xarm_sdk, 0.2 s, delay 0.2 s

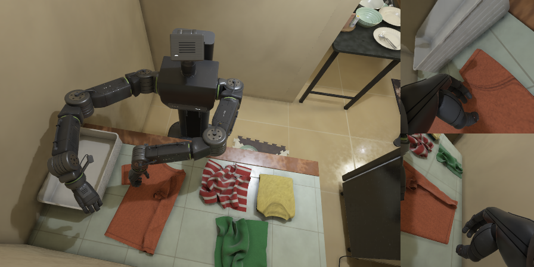R 645 -272 1052, 20 -15 -97, 59 81 0, 22, tips 13 22 104, 18 57 105, 4 57 105, -11 57 102, -23 58 92. L 497 -151 915, 8 38 -92, -30 89 34, 26, tips 13 -20 104, 18 -59 105, 3 -58 105, -11 -59 102, -24 -61 92. Base. Camera 752 119 1909, -46 -4 -89, -12 99 2
right.set_servo_cartesian([645.3, -272.4, 1052.1, -179.9, 14.2, 143.6])
right.set_gripper_position(236)
right.move_thumb(12.6, 21.7, 104.5)
right.move_index(17.9, 56.9, 105.3)
right.move_middle(3.7, 56.5, 105.3)
right.move_ring(-10.9, 56.6, 102.4)
right.move_little(-23.5, 58.4, 92.0)
left.set_servo_cartesian([497.4, -151.4, 914.6, 159.7, 10.5, -165.4])
left.set_gripper_position(269)
left.move_thumb(12.5, -20.4, 104.3)
left.move_index(17.9, -58.7, 105.1)
left.move_middle(3.3, -58.4, 105.0)
left.move_ring(-10.7, -58.9, 102.5)
left.move_little(-23.5, -60.6, 91.7)
base.move(0.0, 0.0, 0.0)

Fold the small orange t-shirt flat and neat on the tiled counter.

right.set_servo_cartesian([645.5, -271.4, 1052.3, -179.8, 14.2, 143.7])
right.move_thumb(12.6, 21.8, 104.5)
right.move_little(-23.4, 58.4, 91.9)
left.set_servo_cartesian([504.3, -115.2, 929.1, 172.7, 3.7, -164.8])
left.set_gripper_position(334)
left.move_thumb(12.6, -17.0, 104.3)
left.move_index(17.9, -61.3, 105.1)
left.move_middle(3.3, -61.5, 105.0)
left.move_ring(-10.7, -62.0, 102.4)
left.move_little(-23.5, -63.7, 91.6)
base.move(0.0, -0.1, 0.0)
